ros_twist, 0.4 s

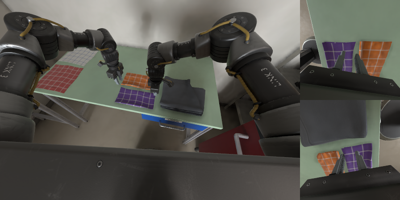R 529 -10 908, 13 -4 -99, -98 12 -14, 32. L 611 247 901, -1 -1 -100, 94 -34 0, 30. Base. Head 3 58. Camera 120 8 1455, 53 2 -85, 5 -100 0

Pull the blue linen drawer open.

right_twist: {linear: {x: -0.001, y: -0.004, z: 0.000}, angular: {x: 0.00, y: -0.02, z: -0.02}}
right_gripper: {position: 0.032}
left_twist: {linear: {x: 0.002, y: -0.005, z: -0.002}, angular: {x: 0.00, y: 0.00, z: 0.00}}
left_gripper: {position: 0.030}
cmd_vel: {linear: {x: -0.058, y: 0.005}, angular: {z: -0.476}}
head: {pan: 0.00, tilt: 0.00}
